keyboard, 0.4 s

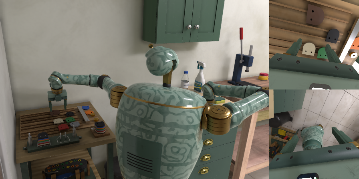R 428 628 1241, 0 100 0, 87 0 -49, 110. L -472 618 1377, -7 99 14, 91 1 41, 76. Base. Camera 1564, 1 33 94, 100 -2 0

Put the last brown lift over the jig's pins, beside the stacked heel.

L> a40 f18 w63 i3 j1
